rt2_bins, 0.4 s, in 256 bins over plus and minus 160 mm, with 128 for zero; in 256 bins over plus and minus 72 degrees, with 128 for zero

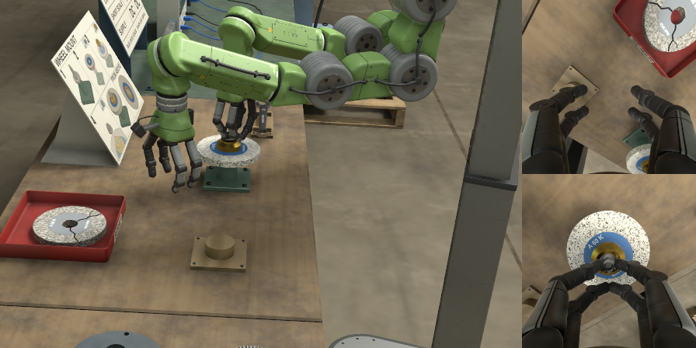R 462 149 130, 0 -1 -100, -33 -94 1, 14, tips 18 -15 146, 18 15 147, -18 5 142, -18 -6 142. L 497 442 151, 0 0 -100, 85 -52 0, 61, tips 19 39 146, 18 -39 146, -18 -39 146, -18 39 146. Base. Camera -59 1766 895, 24 -86 -45, -95 -30 6

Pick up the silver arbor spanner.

0 138 136 128 128 128 38 255 128 128 128 128 128 128 128 128 128 128 128 128 128 128 128 128 128 128 130 128 128 128 128 128 128 128 128 128 128 128 128 128 128 128
